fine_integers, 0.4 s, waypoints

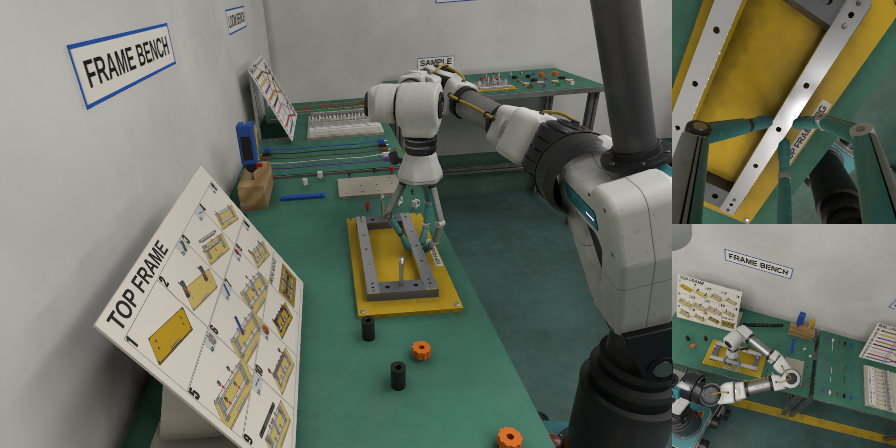R 376 -186 21, 0 0 -100, -99 -13 0, 24, tips 0 -21 199, 15 9 198, -15 9 198. Base. Camera 444 651 510, 11 -88 -46, -99 -9 -7
37617,-18618,2096,-23541,20754,43,2433,0,-2136,19937,1467,916,19831,-1458,880,19822,0,0,0

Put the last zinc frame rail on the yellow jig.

37600,-18636,2040,-23540,20761,46,3067,0,-2573,19961,1684,1059,19875,-1684,1028,19869,-2,-12,0
